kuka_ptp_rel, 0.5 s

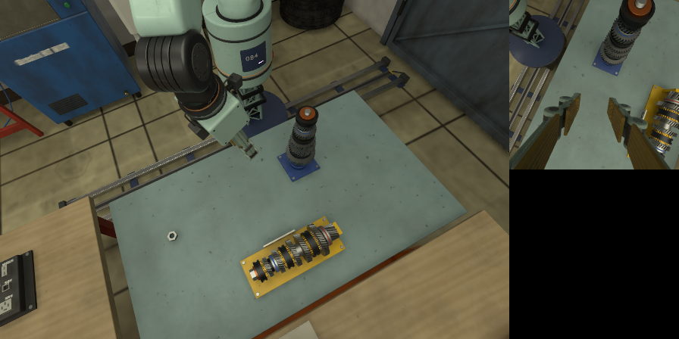R joints 29 34 107 13 50 36, 651 -281 1033, -6 23 -97, 96 26 1, 56. Torso joints 153. Camera 1006 -376 1618, -42 14 -90, 45 89 -7

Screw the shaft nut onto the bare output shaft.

PTP_REL {A1 0.84, A2 2.64, A3 -1.26, A4 -8.12, A5 -6.33, A6 -13.74}
